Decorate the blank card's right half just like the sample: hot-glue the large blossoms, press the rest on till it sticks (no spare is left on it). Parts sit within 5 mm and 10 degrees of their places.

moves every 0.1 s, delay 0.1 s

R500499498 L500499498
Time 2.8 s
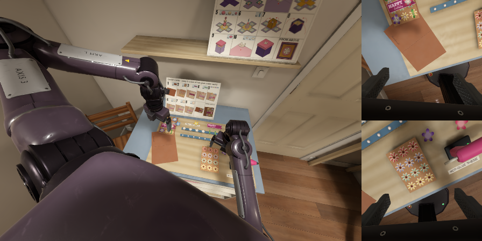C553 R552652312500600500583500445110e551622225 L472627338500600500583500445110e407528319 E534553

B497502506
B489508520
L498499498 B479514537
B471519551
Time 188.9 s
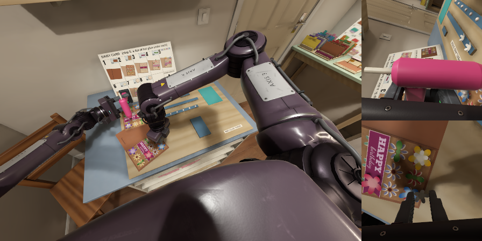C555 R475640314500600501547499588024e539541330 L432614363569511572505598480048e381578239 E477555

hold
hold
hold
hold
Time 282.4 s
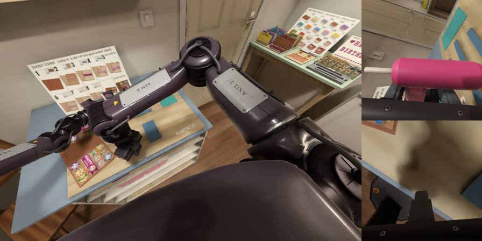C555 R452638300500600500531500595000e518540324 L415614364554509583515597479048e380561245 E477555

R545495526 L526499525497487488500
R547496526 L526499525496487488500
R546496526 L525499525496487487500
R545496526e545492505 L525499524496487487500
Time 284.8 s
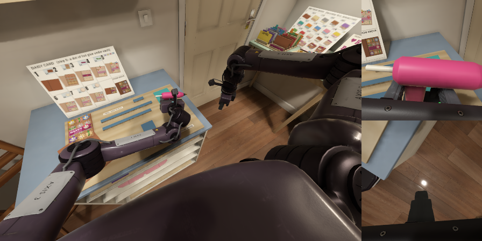C555 R556634364500600499533501594000e600540310 L479619369462535586592519533048e430588276 E477555

L521501471497488489500
L518500476497490490500
L513500482498492493500
L505499490499496497500
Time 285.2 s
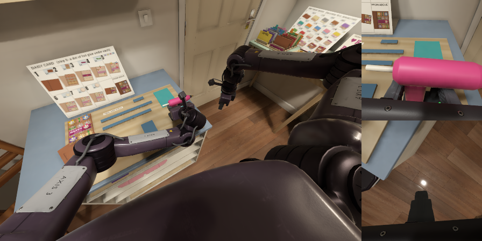C555 R556634364500600500533500594000e600539310 L489620358456547576587504548048e439584279 E477555

hold
hold
hold
hold
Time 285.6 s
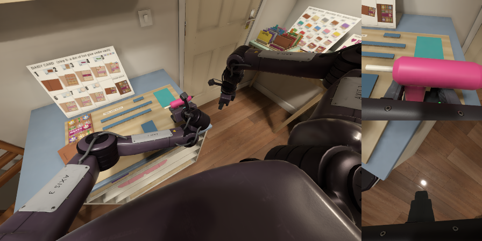C555 R556634364500600500533500594000e600539311 L490620356454549574586502552048e441584280 E477555

hold
R499498497 L499499498
L498499498
hold
hold
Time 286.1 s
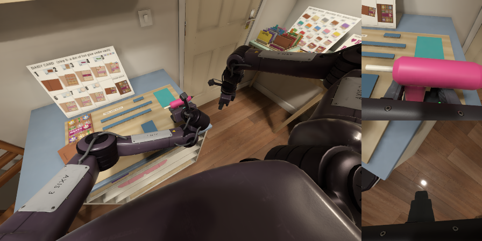C555 R555634364500600500533500594000e600539310 L490620355454549574586503551048e440584280 E477555

hold
L500509499503500500500
L501519499506500501500
L501520499505500501500
L501516498504500500500
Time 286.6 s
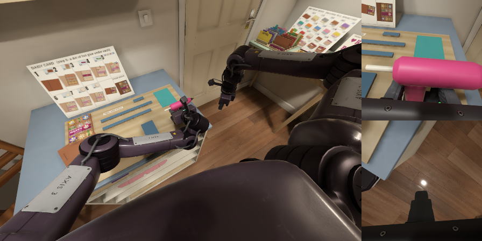C555 R556634364500600500533500594000e600539310 L490626356453545576586501552048e443586279 E477555

L500512498
L499507498
L499503498
L499502498500500500525
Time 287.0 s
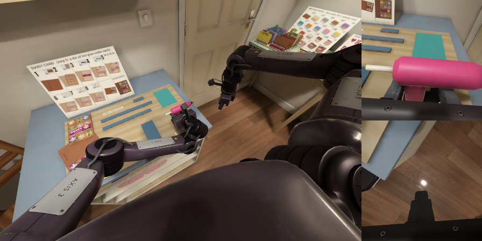C555 R555634364500600500533500594000e600539310 L490631356454543577586499552048e444588277 E477555

hold
hold
R499499499
hold
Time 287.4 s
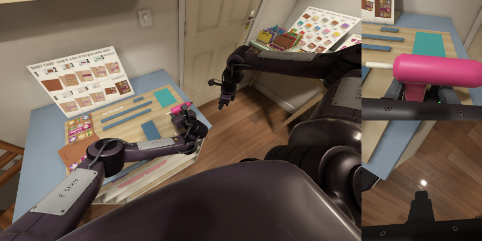C555 R555634364500600500533500594000e600539311 L490632356454543577586499552056e444589277 E477555

hold
hold
hold
R500485498501500500522 L505497491
R500471498501500500540 L510495482
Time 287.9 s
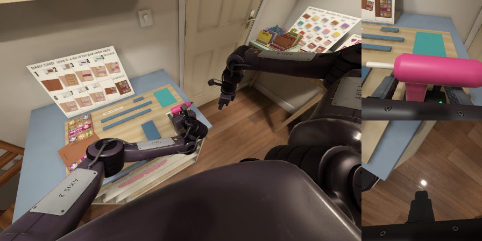C555 R556634364500600500533500594000e600539310 L491632355453543577586499552073e444588278 E477555

R499460498500500500540e500487497 L514490473
R499456498500500500540 L516486469e503480510
R499462499500500500540 L514485472500500500500e501483508
R500474499499500500540e496487500 L511486478e501489505
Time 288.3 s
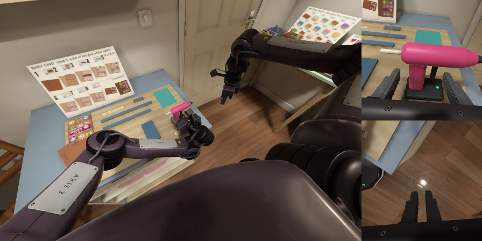C555 R555616364500600501533499594026e602535308 L497627344454543578586499551073e445579282 E477555

R500486499500500500537e496488500 L507491488
Re497495501 L502496496
hold
hold
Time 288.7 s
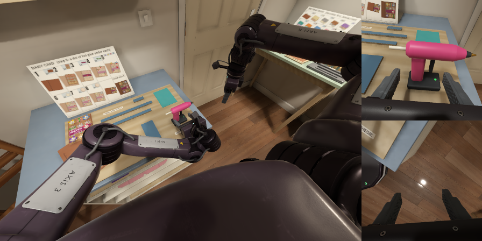C555 R555611364500600500533500594070e601532307 L500624340454543578586499551073e446577283 E477555

hold
hold
R498499499
hold
hold
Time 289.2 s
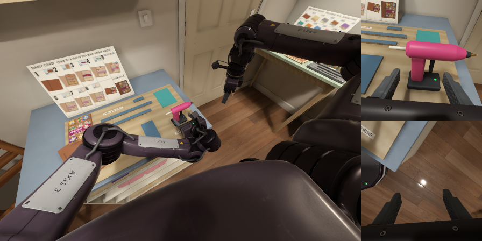C555 R555612364500600500533500594070e601532307 L500624340454543578586499551073e446577283 E477555

hold
Le497505498
L499499498e492508497
Le489510496
Le490510495
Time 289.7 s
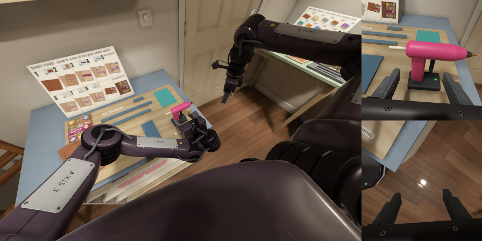C555 R555612364500600500533500594070e601532307 L500624340454543578586500552073e442579282 E477555

Le491510495
Le492510495
Le494510495
Le495510494
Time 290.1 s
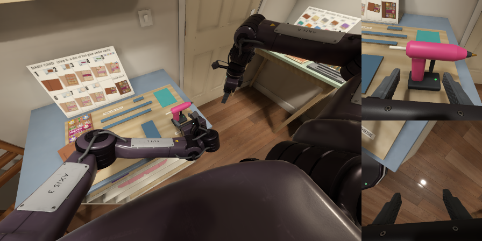C555 R555612364500600500533500594070e601532307 L500624340454543578586500552073e439583280 E477555

Le497510494
hold
Le500509495
Le501511494
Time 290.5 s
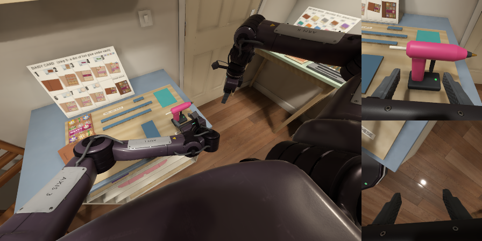C555 R555612364500600500533500594070e601532307 L499624340454543578586499552073e438586279 E477555

Le503510494
Le505509495
Le507509495
Le508509495
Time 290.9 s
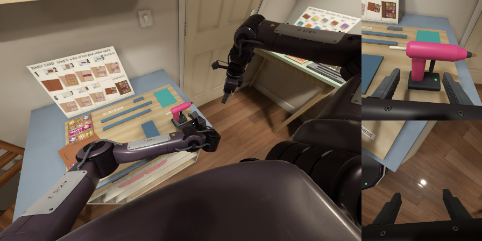C555 R555612364500600500533500594070e601532307 L499625340454543578586499552073e438590276 E477555

Le509508496
L497499497499502500538e502507495
L490498491497508500500e482507493
L483498485496514499500e465505491
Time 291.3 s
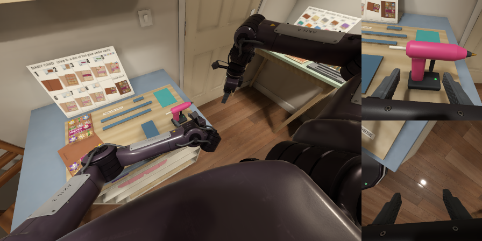C555 R555612364500600500533500594070e601532307 L499624340455543578586500550073e440594274 E477555

L479497482496516499500
L479497481495517499500
L480497481495517499500
L480497481495517499500
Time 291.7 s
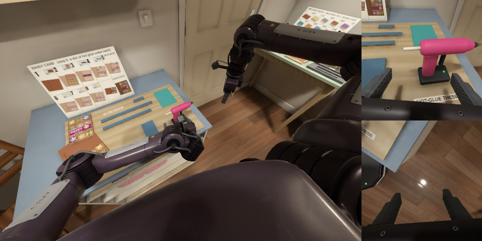C555 R555612364500600500533500594070e601532307 L490623332478550583597501525110e417595267 E477555

L480498482495517499500
L475498483494515499500
L466497486492508499500
L458497489491502499500e472511463
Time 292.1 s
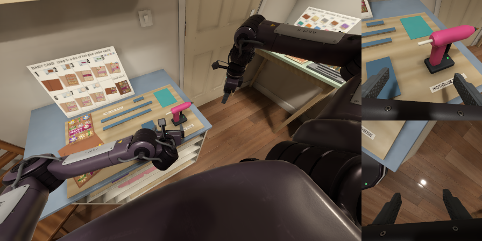C555 R555612364500600500533500594070e601532307 L480622325498558582600501502110e398586259 E477555

L451497492491498499500e480514465
L447496494491496500500e483506473
L445497495491495500500e478489478
L446497494490495500500e470468484
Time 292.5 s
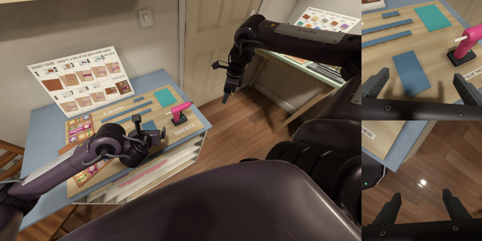C555 R556612364500600500533500594070e602532307 L462621322498567574600500504110e391589248 E477555

L448496491490495499500e471456484
L452494486489494498500e474453483
L458493480487492497500e479454486
L463492476485491496500e484455487
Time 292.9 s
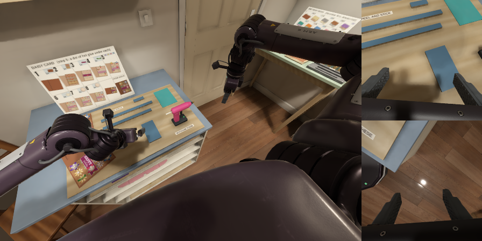C555 R556612364500600500533500594070e602532307 L437619316493579560599499513110e377567238 E477555

L465491473484491495500e487460482
L465491472484491495500e490464479
L465491472484491495500e494469480
Re498498502 L465491472485490496500e496472480
